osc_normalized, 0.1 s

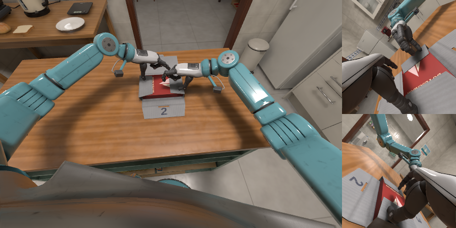R 531 90 57, -5 54 -84, -8 84 54, 42, tips 16 8 117, 15 85 118, 6 43 74. L 586 171 56, 22 -20 -96, -44 86 -28, 76, tips 15 16 121, 15 -105 123, 6 -44 74. Base. Camera 151 14 463, 50 11 -86, 20 -98 0

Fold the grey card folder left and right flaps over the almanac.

[0.000, 0.000, 0.000, 0.000, 0.000, 0.000, 0.06, -0.006, -0.001, -0.001, 0.000, 0.000, 0.000, 0.000, 0.000, 0.000, -0.001, -0.022, -0.015, 0.079, 0.016, -0.040, -0.62, 0.006, -0.009, 0.001, 0.000, 0.000, 0.000, 0.000, 0.000, 0.000, 0.000, 0.000, 0.000]
